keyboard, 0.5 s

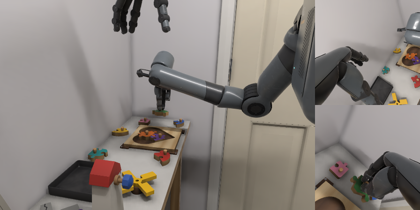R 13 281 984, -2 100 -2, 11 2 99, 2, tips 17 36 123, 24 55 125, 6 54 125, -13 42 58. L -28 -26 577, 0 100 0, 76 0 -65, 96, tips 17 13 122, 29 -106 123, 6 -107 125, -18 -107 121. Base. Camera 376, 0 27 96, 100 -1 0

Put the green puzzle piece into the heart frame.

R> a9 f1 s38 q46 j3 x2 thumb -1 0 0 index 0 -1 -1 middle 0 -1 0 ring 0 1 -1
